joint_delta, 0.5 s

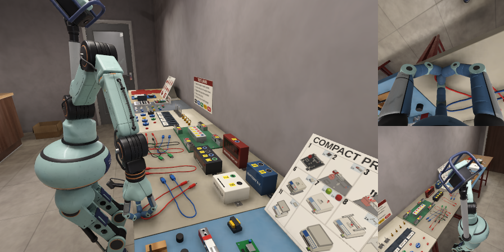R joints 63 45 95 10 37 -106, 220 -487 2, 0 -1 -100, 81 58 -1, 0, tips 0 -7 133, 8 5 127, -7 5 133. Torso joints 287. Base. Camera 242 -1034 499, 25 91 -33, 96 -27 -1

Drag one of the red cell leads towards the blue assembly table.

R494423507486568523499t500512491i495497497m517489486 B500500500
